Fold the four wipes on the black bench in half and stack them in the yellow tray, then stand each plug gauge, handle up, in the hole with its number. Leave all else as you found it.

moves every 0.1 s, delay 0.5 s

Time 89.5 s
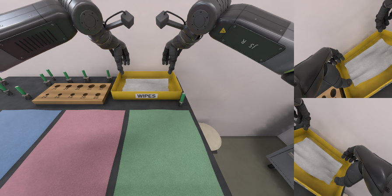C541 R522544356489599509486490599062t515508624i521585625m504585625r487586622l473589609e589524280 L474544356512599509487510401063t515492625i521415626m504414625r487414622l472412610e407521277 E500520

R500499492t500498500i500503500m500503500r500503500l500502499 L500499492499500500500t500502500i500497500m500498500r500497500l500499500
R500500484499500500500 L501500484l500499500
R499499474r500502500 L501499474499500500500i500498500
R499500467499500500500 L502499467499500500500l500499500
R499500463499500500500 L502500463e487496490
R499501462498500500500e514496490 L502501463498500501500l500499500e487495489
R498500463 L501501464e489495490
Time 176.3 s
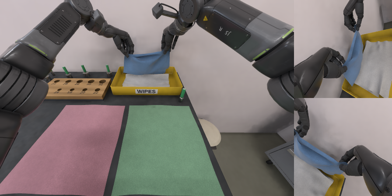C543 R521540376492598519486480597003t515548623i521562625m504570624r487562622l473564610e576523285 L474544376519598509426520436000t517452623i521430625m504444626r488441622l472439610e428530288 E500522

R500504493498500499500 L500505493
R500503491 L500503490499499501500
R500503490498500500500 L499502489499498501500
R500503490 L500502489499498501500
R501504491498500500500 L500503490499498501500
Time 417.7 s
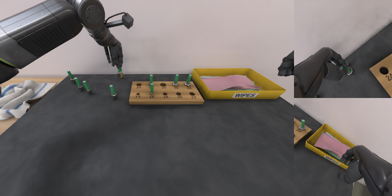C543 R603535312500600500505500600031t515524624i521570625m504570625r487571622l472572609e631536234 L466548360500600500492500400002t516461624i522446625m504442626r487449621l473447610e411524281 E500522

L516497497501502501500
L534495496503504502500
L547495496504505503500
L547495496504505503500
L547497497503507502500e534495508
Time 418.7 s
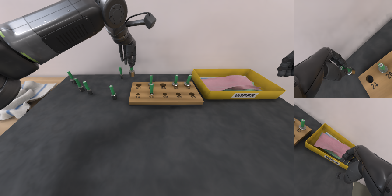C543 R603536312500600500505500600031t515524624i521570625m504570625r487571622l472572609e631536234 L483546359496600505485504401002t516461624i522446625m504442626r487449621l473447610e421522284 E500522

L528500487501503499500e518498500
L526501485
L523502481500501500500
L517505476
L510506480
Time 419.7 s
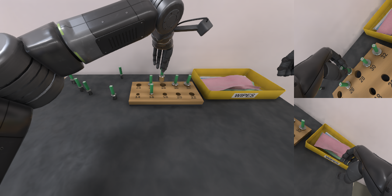C543 R603536312500600500505500600031t515524624i521570625m504570625r487571622l472572609e631536234 L518548349496600506471504405002t516462625i521446625m504442626r487449621l473447610e443520286 E500522

hold
hold
L499499498499501499500
hold
L499499498499500499500
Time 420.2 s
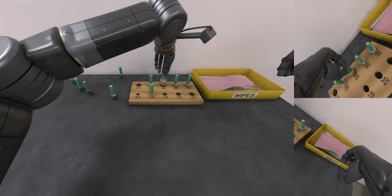C543 R603536312500600500505500600031t515524624i521570625m504570625r487571622l472572609e631536234 L519551347496600506471504404002t516462625i521446625m504442626r487449621l473447610e442521287 E500522

hold
hold
hold
hold
hold
L499499499
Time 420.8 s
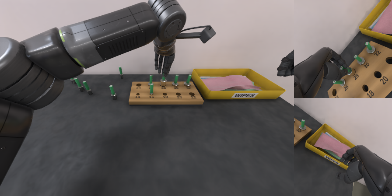C543 R603536312500600500505500600031t515524624i521570625m504570625r487571622l472572609e631536234 L519551346497600505470504405002t516462625i521446625m504442626r487449621l473447610e442521287 E500522

L499500499
L499501499
L499501499
L499501499
L499501499
L499501499
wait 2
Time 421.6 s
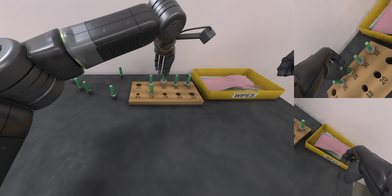C543 R603536312500600500505500600031t515524624i521570625m504570625r487571622l472572609e631536234 L519552346497600504470503405002t516462625i521446625m504442626r487449621l473447610e442521287 E500522

hold
L499499498
L499500498
L498502499
L498502499
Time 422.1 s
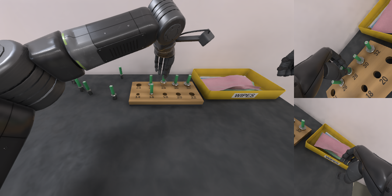C543 R603536312500600500505500600031t515524624i521570625m504570625r487571622l472572609e631536234 L519553347497600504471503405002t516462625i521446625m504442626r487449621l473447610e442522287 E500522

L499503499
L499503499
L499503499
hold
L499500499
Li499503499m500509496
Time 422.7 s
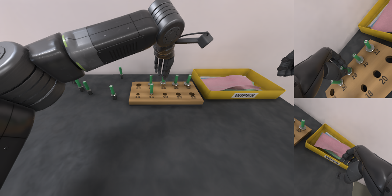C543 R603536312500600500505500600031t515524624i521570625m504570625r487571622l472572609e631536234 L519554346498600504470503405002t516462625i521446625m504442626r487449621l473447610e442522288 E500522

hold
hold
L499499499t500492498i500503499m501506497
Lt500497499i500501499m501502499
Lt500501500i500499500m500499500r500499500l500499500
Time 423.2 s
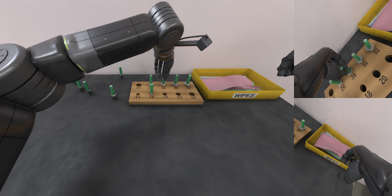C543 R603536312500600500505500600031t515524624i521570625m504570625r487571622l472572609e631536234 L519556347498600504471503405002t516462625i521446625m504442626r487449621l473447610e441523288 E500522

Lt500501500m500499500r500498500l500498500
Lt500502500i500498500m500498500r500497500l500497500
Lt500502500i500497500m500498500r500497500l500497500
Lt500506499i500494500m500495499r500493500l500494500
Lt500509499i500491500m500492499r500489500l500490500
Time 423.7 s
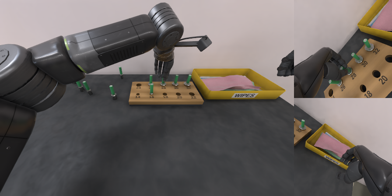C543 R603536312500600500505500600031t515524624i521570625m504570625r487571622l472572609e631536234 L519556347498600504471503405004t516463625i521445625m504441626r487449621l473447610e441524288 E500522

Lm501495499r500489500l501492500
Lt499504500m501498500l500493500
Lm500501500l500495500
L499497499m500501500
L499494499
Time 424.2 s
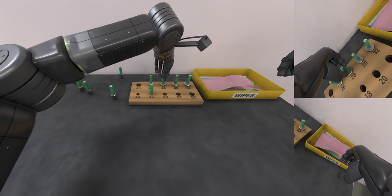C543 R603536312500600500505500600031t515524624i521570625m504570625r487571622l472572609e631536234 L519556347498600504470503405014t516467624i521440625m503437626r487443621l473441609e441523288 E500522

L499489498
L499486498
L499484499
L499483499
L499486499
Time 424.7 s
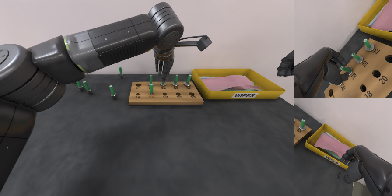C543 R603536312500600500505500600031t515524624i521570625m504570625r487571622l472572609e631536234 L519556347497600504471503405024t515473624i521434625m504433625r487434621l473431610e441523288 E500522

L499489499e504493497
L499494499
hold
hold
hold
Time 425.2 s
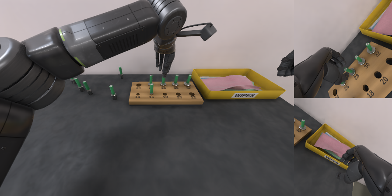C543 R603536312500600500505500600031t515524624i521570625m504570625r487571622l472572609e631536234 L519550347497600504471503405024t515473624i521434625m504434625r487434621l473431610e443521287 E500522

hold
L486496495499499499500
L474494492498498499500
L464493490497496498500
L464495490497496498500
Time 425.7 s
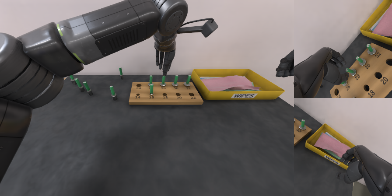C543 R603536313500600500505500600031t515524624i521570625m504570625r487571622l472572609e631536235 L519548347497600504470503405024t515473624i521434625m504434625r487434621l473431610e443519287 E500522

L462496489498496499500
L459498487499496500500e464499493
L456499486500495500500e461499490
L455500486500495500500e461501489
L456500486499495500500e463504488
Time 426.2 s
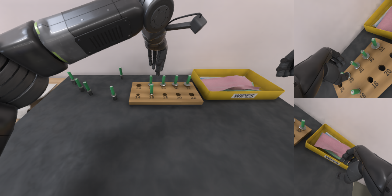C543 R603536313500600500505500600031t515524624i521570625m504570625r487571622l472572609e631536235 L508547344500600501474501403024t515473624i521434625m504434625r487434621l473431610e432519286 E500522

L457500486499495500500e465504487
L457501487500495500500
L459504488500496500500
L459506489499496500500
L461506490499497500500
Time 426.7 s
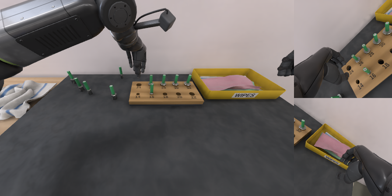C543 R603536312500600500505500600031t515524624i521570625m504570625r487571622l472572609e631536234 L490546338500600501481501402024t515473624i521434625m504434625r487434621l473431610e417519282 E500522

L472506493
L485507495
L492508497
L494508498
L495509499
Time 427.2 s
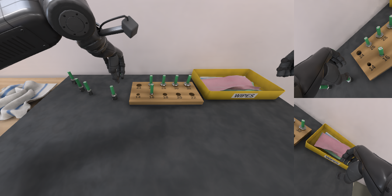C543 R603536313500600500505500600031t515524624i521570625m504570625r487571622l472572609e631536235 L470548333500600500489500401024t515473624i521434625m504434625r487434621l473431610e400523275 E500522

L497509499500499500500e498501499
L499509499
L500508499
L500508499
L499508498
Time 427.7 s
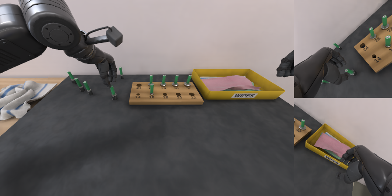C543 R603536313500600500505500600031t515524624i521570625m504570625r487571622l472572609e631536234 L464552331500600500489500401024t515473624i521434625m504434625r487434621l473431610e393526271 E500522

L499507499
L499505499
hold
hold
L499499499
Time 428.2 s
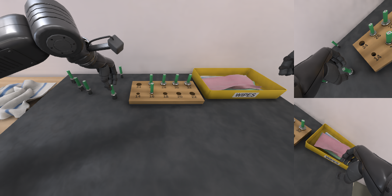C543 R603535312500600500505500600031t515524624i521570625m504570625r487571622l472572609e631536234 L464556331500600500490500400024t515473624i521434625m504434625r487434621l473431610e392526270 E500522

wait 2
Lt500495500i500504500m500505500r500504500l500505500
hold
Li500504500m500505500r500504500l500505500
Lt500496500i500504500m500505500r500504500l500506500
Lt500496500i500504500m500505500r500504500l500506500
Lt500496500i500504500m500505500r500504500l500506500
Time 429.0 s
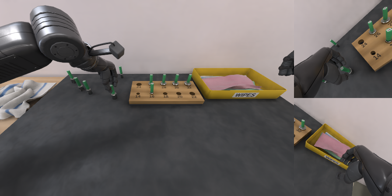C543 R603535312500600500505500600031t515524624i521570625m504570625r487571622l472572609e631536234 L464558331500600500490500400023t515473624i521434625m504434625r487434621l473431610e392528270 E500522

Lt500496500i500504500m500505500r500504500l500506500
Lt500501500i500505500m500500499r500504500l500505500
Li500505500m500499499r500504500
Lt500495499i500501499m500503499r500506500l500502499
Lt501489497i500501498m500504499
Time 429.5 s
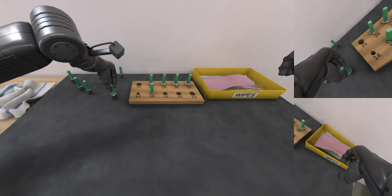C543 R603535312500600500505500600031t515524624i521570625m504570625r487571622l472572609e631536234 L464558331500600500490500400009t515466624i521441625m504442626r487441621l473441610e392528270 E500522

Lt501490497i500500499
Li500502500m500504499
Lt500493498i499504499
Lm501505498
hold
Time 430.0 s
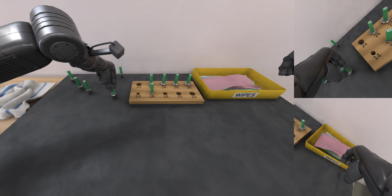C543 R603535312500600500505500600031t515524624i521570625m504570625r487571622l472572609e631536234 L464558331500600500490500400007t515466625i521445626m504443625r487447621l473447609e392528271 E500522

hold
L499497499
L499495499
L499493499
L499492499
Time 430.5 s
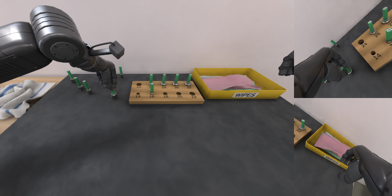C543 R603535312500600500505500600031t515524624i521570625m504570625r487571622l472572609e631536234 L464558331500600500490500400004t516464624i521445625m504444626r487450621l472448609e392528270 E500522

L499488499
L499482499
L499478499t499491497m500505498
L500478499t499490497i500503499
L500486499t499489496m500506497
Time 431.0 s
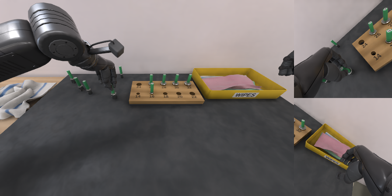C543 R603535312500600500505500600031t515524624i521570625m504570625r487571622l472572609e631536234 L464557331500600500490500400004t516464624i521445625m504444626r487450621l472448609e392527270 E500522

Li500504499
Lt499490497
Li500505498
hold
L501498498
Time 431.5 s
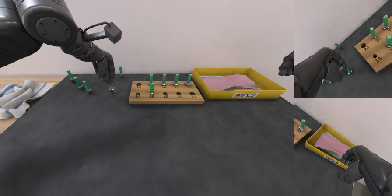C543 R603535312500600500505500600031t515524624i521570625m504570625r487571622l472572609e631536234 L464550331500600500490500400004t515463624i521445625m504444626r487450621l472448609e393524270 E500522

L506497496501501500500
L513496493502502501500
L520496491502503501500e511492505
L525495490502503501500
L525495489502503501500i499503499m501507497
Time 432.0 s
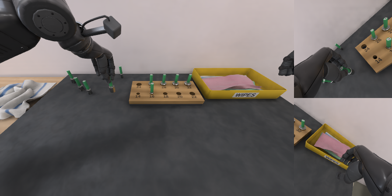C543 R603535312500600500505500600031t515524624i521570625m504570625r487571622l472572609e631536234 L464548331500600500490500400003t515463624i521445625m503444626r487450621l472448609e394524271 E500522

L526496489503503501500
L525496489503503501500
L528495490502503500500
L532496490501504500500
L536497490500505500500e527491510
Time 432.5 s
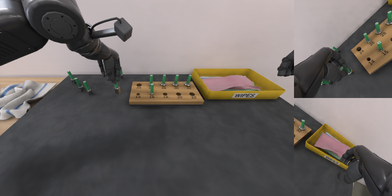C543 R603536313500600500505500600031t515524624i521570625m504570625r487571622l472572609e631536234 L471548329499600502487502401003t515463624i521445625m503444626r487450621l472448609e397522273 E500522

L538498491500505500500
L538498491500505499500
L538497491500505499500
L537498493500505500500
L539498499501505500500m501508496
